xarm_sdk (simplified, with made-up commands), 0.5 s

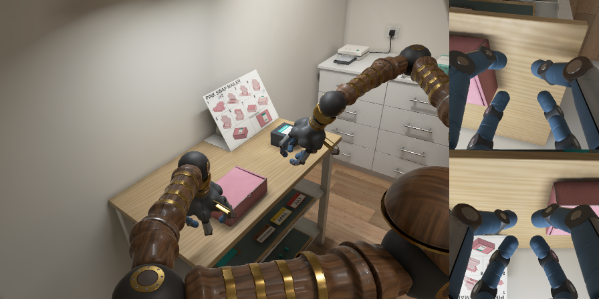R 606 -193 970, 50 2 -87, 59 72 35, 32, tips 0 -26 179, 26 0 178, 0 25 178, -25 0 178. L 653 227 931, 18 -20 -96, -72 64 -27, 51, tips 0 26 181, 42 -2 183, 0 -44 184, -42 -1 183. Base. Camera 57 703 1683, 60 -59 -54, -74 -67 -10
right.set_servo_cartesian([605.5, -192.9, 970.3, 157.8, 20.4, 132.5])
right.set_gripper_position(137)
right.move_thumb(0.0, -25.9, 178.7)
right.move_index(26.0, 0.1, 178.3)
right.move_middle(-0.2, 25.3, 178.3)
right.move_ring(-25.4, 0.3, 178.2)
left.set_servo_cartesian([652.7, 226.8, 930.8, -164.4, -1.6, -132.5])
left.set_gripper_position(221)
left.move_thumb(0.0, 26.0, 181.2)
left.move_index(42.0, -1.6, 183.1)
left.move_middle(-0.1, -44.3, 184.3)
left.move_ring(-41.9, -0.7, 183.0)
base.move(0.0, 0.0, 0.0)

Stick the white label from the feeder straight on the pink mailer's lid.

right.set_servo_cartesian([605.5, -192.7, 970.2, 157.8, 20.4, 132.5])
right.set_gripper_position(138)
right.move_thumb(0.0, -25.7, 179.0)
right.move_index(26.4, 0.1, 178.5)
right.move_middle(-0.2, 25.7, 178.5)
right.move_ring(-25.8, 0.3, 178.4)
left.set_servo_cartesian([652.6, 226.9, 930.7, -164.3, -1.6, -132.5])
left.set_gripper_position(0)
left.move_thumb(0.0, -29.2, 159.3)
left.move_index(31.4, -5.7, 189.1)
left.move_middle(-1.1, -32.3, 189.3)
left.move_ring(-31.3, -3.7, 189.1)
base.move(0.1, 0.0, 0.0)
